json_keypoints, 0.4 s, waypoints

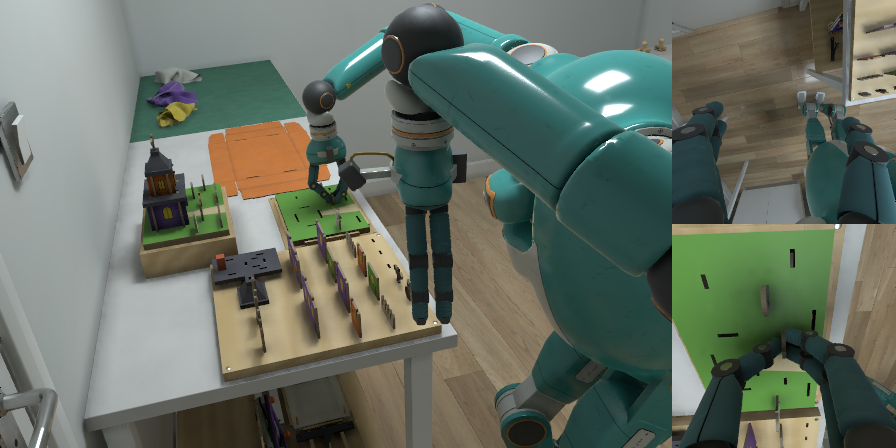R 458 -398 23, -4 0 -100, -96 -26 4, 0, tips 0 -9 145, 12 8 146, -12 7 147. L 329 308 272, 0 0 -100, 0 -100 0, 126, tips 0 75 145, 12 -74 147, -12 -74 147. Base. Camera 392 857 631, 4 -88 -48, -100 -1 -7
{"right": {"points": [463.0, -397.5, 143.1, 467.9, -395.5, 22.8, 448.7, -400.7, 23.5], "thumb": [0.0, -9.0, 145.1], "index": [11.5, 8.0, 146.4], "middle": [-11.5, 7.4, 147.2]}, "left": {"points": [328.9, 308.0, 392.1, 329.2, 234.7, 272.3, 329.2, 380.8, 271.9], "thumb": [0.0, 75.1, 145.4], "index": [11.5, -74.0, 146.6], "middle": [-11.5, -74.0, 146.6]}, "base": [0.0, 0.0, 0.000]}

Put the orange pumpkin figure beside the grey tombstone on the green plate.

{"right": {"points": [463.0, -397.8, 141.4, 472.5, -394.7, 20.9, 444.1, -402.1, 22.0], "thumb": [0.0, -14.6, 145.4], "index": [11.5, 14.3, 146.6], "middle": [-11.5, 12.8, 147.3]}, "left": {"points": [328.9, 308.5, 392.9, 328.9, 235.5, 272.9, 328.8, 381.6, 272.9]}, "base": [-0.1, -0.2, 0.000]}
